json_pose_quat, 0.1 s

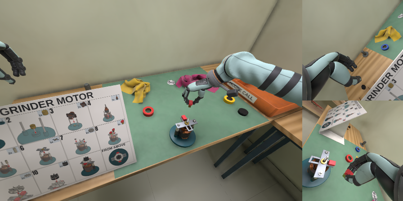R 533 -216 148, 1 2 -100, 38 93 2, 10, tips 13 27 104, 20 50 105, 6 50 105. L 483 307 327, 0 0 -100, -99 -12 0, 23, tips 13 -22 104, 20 -57 105, 5 -57 106. Base. Camera 175 -9 507, 72 -8 -69, -10 -100 2
{"right": {"position": [0.533, -0.216, 0.148], "rotation": [0.003, 0.191, 0.981, 0.009], "gripper": 0.010, "thumb": [0.013, 0.027, 0.104], "index": [0.020, 0.050, 0.105], "middle": [0.006, 0.050, 0.105]}, "left": {"position": [0.483, 0.307, 0.327], "rotation": [0.000, -0.749, 0.663, 0.001], "gripper": 0.023, "thumb": [0.013, -0.022, 0.104], "index": [0.020, -0.057, 0.105], "middle": [0.005, -0.057, 0.106]}, "base": [0.000, 0.000, 0.000]}

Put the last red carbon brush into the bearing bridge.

{"right": {"position": [0.506, -0.209, 0.154], "rotation": [-0.002, 0.110, 0.994, 0.009], "gripper": 0.000, "thumb": [0.014, 0.038, 0.101], "index": [0.019, 0.045, 0.104], "middle": [0.005, 0.045, 0.103]}, "left": {"rotation": [0.000, -0.749, 0.663, 0.000]}}
